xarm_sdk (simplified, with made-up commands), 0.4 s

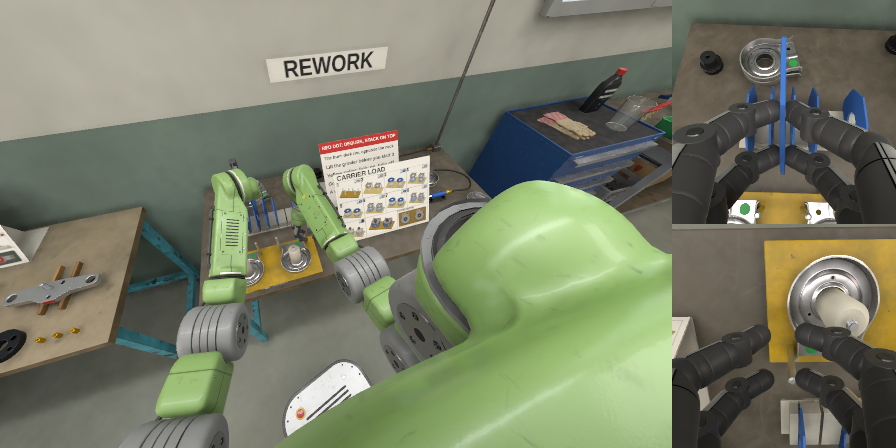R 541 -235 168, -1 0 -100, 29 96 0, 16, tips 18 -16 146, 18 16 147, -18 16 147, -18 -16 147. L 725 -120 296, 67 -21 -71, -29 -96 0, 0, tips 18 6 146, 18 -8 146, -18 -8 146, -18 6 146. Base. Camera 95 -41 854, 49 -35 -80, -57 -82 0
right.set_servo_cartesian([540.9, -234.7, 167.6, 179.9, -0.5, 163.2])
right.set_gripper_position(106)
right.move_thumb(18.2, -16.1, 146.4)
right.move_index(18.4, 15.5, 146.6)
right.move_middle(-18.4, 15.7, 146.8)
right.move_ring(-18.4, -15.5, 146.6)
left.set_servo_cartesian([725.1, -120.0, 295.8, 179.7, -44.8, -16.8])
left.set_gripper_position(0)
left.move_thumb(18.3, 5.7, 146.1)
left.move_index(18.4, -8.2, 146.1)
left.move_middle(-18.4, -7.5, 146.0)
left.move_ring(-18.4, 6.4, 146.0)
base.move(0.0, 0.0, 0.0)

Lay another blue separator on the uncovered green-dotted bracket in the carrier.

right.set_servo_cartesian([544.3, -238.8, 165.6, 179.7, 0.1, 165.6])
right.set_gripper_position(109)
right.move_thumb(18.2, -16.5, 146.7)
right.move_index(18.4, 15.8, 146.7)
right.move_middle(-18.4, 15.9, 147.0)
right.move_ring(-18.4, -15.8, 146.7)
left.set_servo_cartesian([721.9, -121.8, 291.1, 183.0, -45.6, -20.1])
left.move_thumb(18.3, -11.3, 137.1)
left.move_index(18.4, 16.0, 132.2)
left.move_middle(-18.4, 16.0, 132.5)
left.move_ring(-18.4, -17.6, 132.1)
base.move(0.0, 0.3, 0.0)
